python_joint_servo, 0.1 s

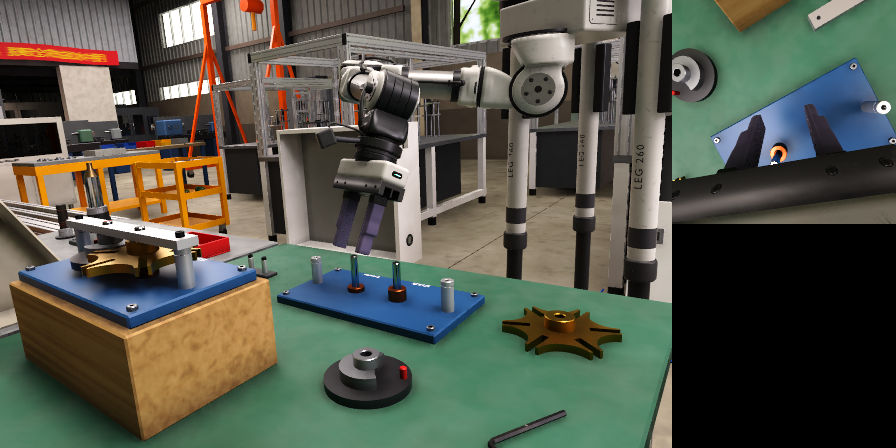R joints 47 98 -95 119 72 -73 -110, 744 96 911, 40 4 -92, 10 -99 0, 46. Torso joints 637. Base. Camera 1079 691 1091, -45 -87 -22, -88 47 -7
arm.servo_j([0.828, 1.709, -1.659, 2.085, 1.254, -1.270, -1.912])
arm.gripper.move(0.046)
torso.move(0.637)
base.move(0.000, 0.000, 0.000)

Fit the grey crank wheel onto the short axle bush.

arm.servo_j([0.720, 1.703, -1.651, 1.976, 1.286, -1.210, -2.092])
torso.move(0.636)
